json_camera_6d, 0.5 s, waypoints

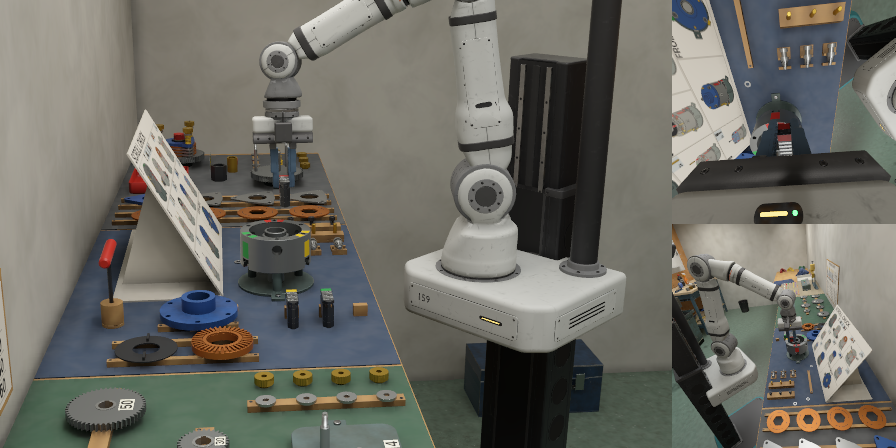R -99 -82 1764, 1 98 19, 99 -3 10, 18. Base. Camera 611, 1 -96 -29
{"arm": {"position": [-0.099, -0.082, 1.764], "rotation": [-0.106, -0.187, 0.977, 0.994, -0.033, 0.101], "gripper": 0.018}, "base": [0.000, 0.000, 0.000]}

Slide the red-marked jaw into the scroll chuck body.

{"arm": {"position": [-0.125, -0.024, 1.826], "rotation": [-0.107, -0.193, 0.975, 0.994, -0.030, 0.103], "gripper": 0.000}, "base": [0.000, 0.000, 0.000]}
